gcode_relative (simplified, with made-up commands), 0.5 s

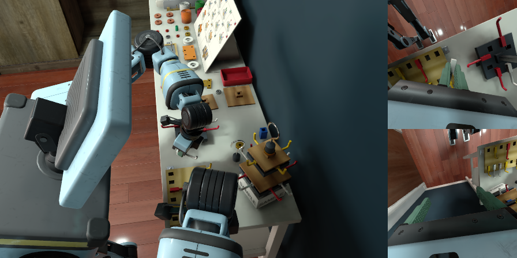R 388 -189 1181, 0 0 -100, 0 100 0, 110. L 360 239 949, -24 17 -96, 59 81 0, 11. Base. Camera 342 -451 1837, 6 66 -75, 99 -13 -3

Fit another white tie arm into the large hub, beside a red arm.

T2 G91 G1 X23.5 Y39.0 Z0.1 A0.2 B0.0 C-21.0 S0.0
